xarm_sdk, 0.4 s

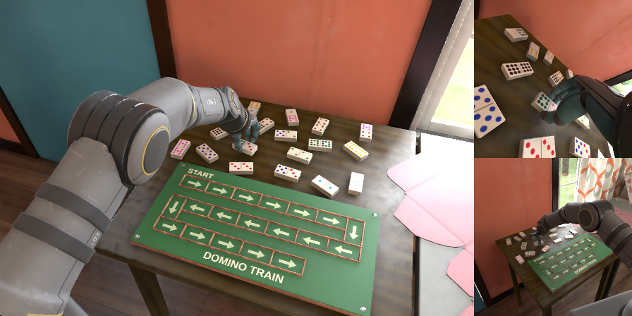R 666 169 29, 0 0 -100, 100 7 0, 24, tips 13 21 104, 18 57 105, 4 58 105. Base. Camera 148 -226 637, 55 44 -71, 62 -79 -2
arm.set_servo_cartesian([666.1, 168.7, 29.2, 179.8, 0.0, 94.2])
arm.set_gripper_position(251)
arm.move_thumb(12.9, 20.8, 104.2)
arm.move_index(18.1, 56.7, 105.3)
arm.move_middle(3.5, 57.8, 104.8)
base.move(0.0, 0.0, 0.0)

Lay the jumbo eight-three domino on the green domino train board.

arm.set_servo_cartesian([613.3, 171.6, 61.5, 180.5, 0.0, 77.5])
arm.set_gripper_position(93)
arm.move_thumb(13.9, 32.9, 101.5)
arm.move_index(17.2, 46.6, 102.4)
arm.move_middle(3.5, 52.8, 103.8)
